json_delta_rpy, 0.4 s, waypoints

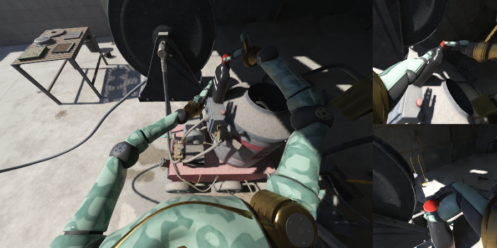R 617 -331 1066, 66 52 -55, 61 -79 -1, 33, tips 13 17 104, 17 63 105, 3 63 105. L 475 -259 987, -13 -99 -6, -99 13 8, 25, tips 47 -87 62, 22 -121 81, 3 -129 86. Head -14 54. Camera 129 -23 1340, 56 -14 -82, -25 -97 0

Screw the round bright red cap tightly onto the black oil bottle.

{"right": {"position": {"x": -0.3, "y": 0.3, "z": -5.2}, "rotation": {"roll": 0.1, "pitch": 0.1, "yaw": 0.0}, "grip": 0.23, "thumb": {"thumb_x": 1.5, "thumb_y": 16.4, "thumb_z": -3.8}, "index": {"index_x": 0.1, "index_y": -12.1, "index_z": -3.0}, "middle": {"middle_x": 0.2, "middle_y": -6.8, "middle_z": -2.0}}, "left": {"position": {"x": -0.6, "y": -0.1, "z": 0.2}, "thumb": {"thumb_x": 1.1, "thumb_y": 0.1, "thumb_z": 0.4}, "index": {"index_x": 0.1, "index_y": -0.9, "index_z": -0.6}, "middle": {"middle_x": 0.0, "middle_y": -0.1, "middle_z": -0.1}}}
